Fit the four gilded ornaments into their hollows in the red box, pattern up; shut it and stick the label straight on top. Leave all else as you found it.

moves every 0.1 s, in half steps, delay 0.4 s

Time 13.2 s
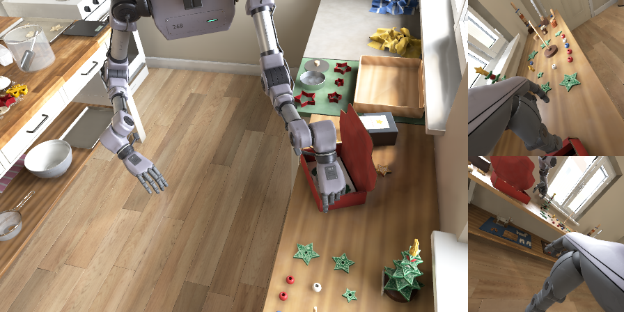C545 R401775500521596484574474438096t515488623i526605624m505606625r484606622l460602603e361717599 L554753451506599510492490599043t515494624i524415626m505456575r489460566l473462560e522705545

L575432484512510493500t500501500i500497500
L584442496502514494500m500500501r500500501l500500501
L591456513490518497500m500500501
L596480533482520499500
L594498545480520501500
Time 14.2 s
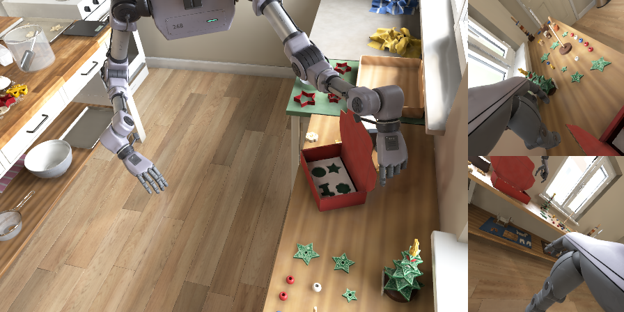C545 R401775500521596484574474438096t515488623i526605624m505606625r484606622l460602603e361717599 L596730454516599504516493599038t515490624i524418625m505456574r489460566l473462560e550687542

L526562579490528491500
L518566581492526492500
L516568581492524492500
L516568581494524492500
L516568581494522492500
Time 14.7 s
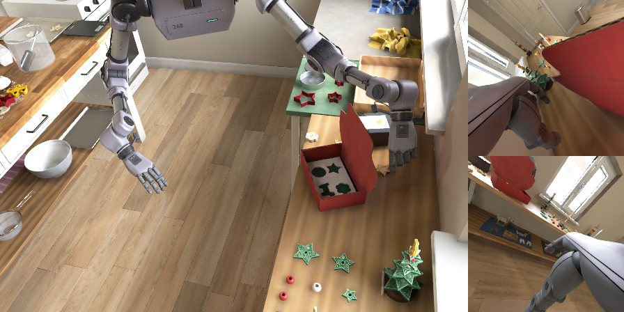C545 R401775500521596484574474438096t515488623i526605624m505606625r484606622l460602603e361717599 L608741471519597488535504593038t515490624i524418625m505456574r489460566l473462560e562695561

L514566581494522492500
L514564579494522492500
L513552565494518494500
L509540549496514496500
L505520524
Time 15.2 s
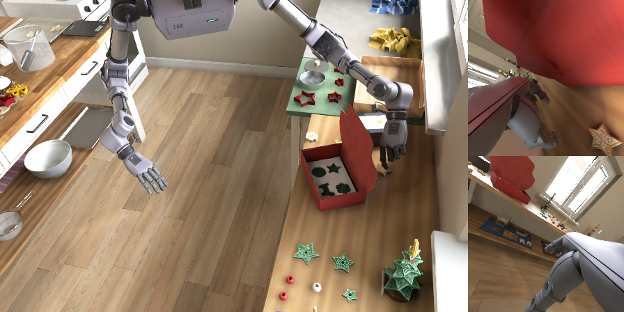C545 R401775500521596484574474438096t515488623i526605624m505606625r484606622l460602603e361717599 L612758491523595478555506584038t515490624i524418625m505456574r489460566l473462560e569698583

L502508508500502498500
hold
hold
L500524500
L500548500
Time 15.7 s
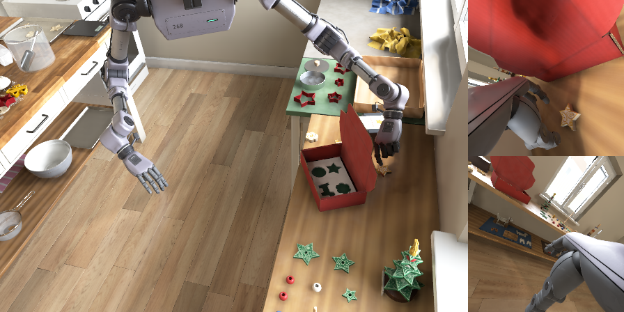C545 R401775500520596484574474438096t515488623i526605624m505606625r484606622l460602603e362717599 L615768504524593472565506576038t515490624i524418625m505456574r489460566l473462560e572698593

L498554498
L500546500
L502536500
L502530500
L498520500
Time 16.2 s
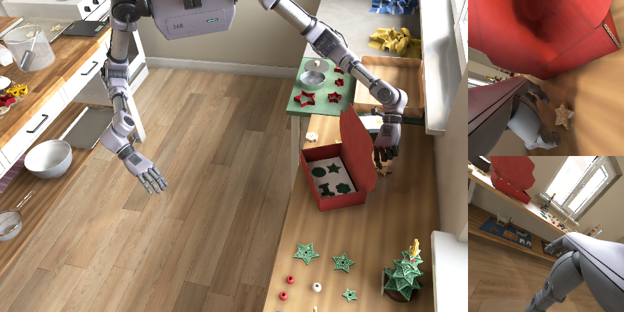C545 R401775500520596484574474438096t515488623i526605624m505606625r484606622l460602603e362717599 L615775504525593472565506576038t515490624i524418625m505456574r489460566l473462560e570699590

hold
hold
Lt500498500i500502500
Lt500495500i499505500
hold
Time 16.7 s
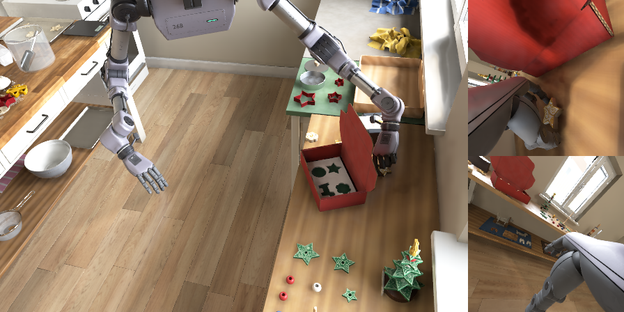C545 R401775500520596483574474438096t515488623i526605624m505606625r484606622l460602603e362717599 L615782504525593472565506576038t515490624i524418625m505456574r489460566l473462560e567700581

L500500500i500505500
Lt501497500i500505500
Lt501497500i500505500
Lt501496500i500505500
Lt500496500i499505500
Lt500499500i500501500
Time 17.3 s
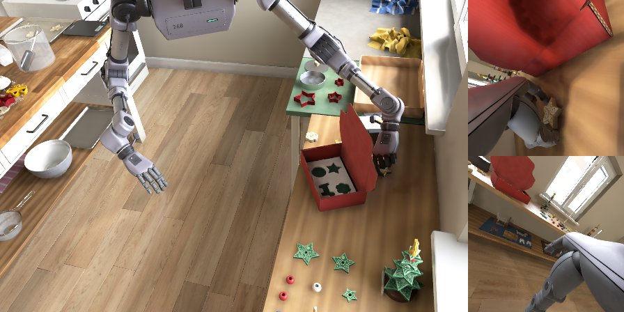C545 R401775500520596484574474438096t515488623i526605624m505606625r484606622l460602603e362717599 L615782504525593472565505576031t514486624i523423626m505456574r489460566l473462560e567700581

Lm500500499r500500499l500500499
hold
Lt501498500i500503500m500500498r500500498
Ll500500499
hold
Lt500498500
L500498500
